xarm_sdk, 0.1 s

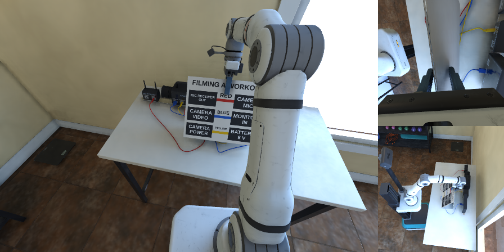R 580 27 1109, -35 4 -94, 93 -9 -35, 34. Base. Camera 2 154 1520, 66 4 -75, 6 -100 0
arm.set_servo_cartesian([579.6, 27.4, 1109.4, -159.4, -0.3, 84.5])
arm.set_gripper_position(264)
base.move(0.0, 0.0, 0.0)

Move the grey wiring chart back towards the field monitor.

arm.set_servo_cartesian([583.1, 17.2, 1094.5, -159.3, -0.1, 84.5])
arm.set_gripper_position(0)
base.move(-0.1, 0.0, 0.0)
